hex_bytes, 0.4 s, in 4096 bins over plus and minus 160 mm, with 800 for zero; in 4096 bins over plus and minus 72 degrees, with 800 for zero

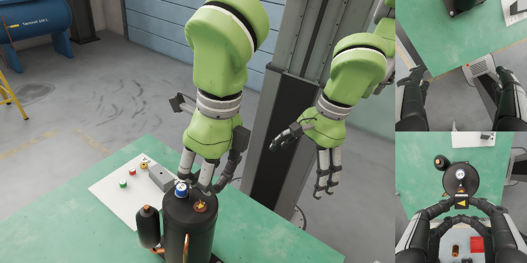R 38 349 311, 0 100 -1, 65 1 76, 18, tips 19 -16 146, 18 19 146, -18 5 140, -18 -5 140. L 253 423 432, -11 99 0, -43 -5 90, 126, tips 18 74 147, 18 -74 147, -18 -74 147, -18 74 147. Base. Camera 659, 3 61 79, 100 -5 0

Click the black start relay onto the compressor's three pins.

7EA8009AA7F08027D4F82800800800800800800800800800800800800800800800800800800000800800800800800800800800800800800800800800800
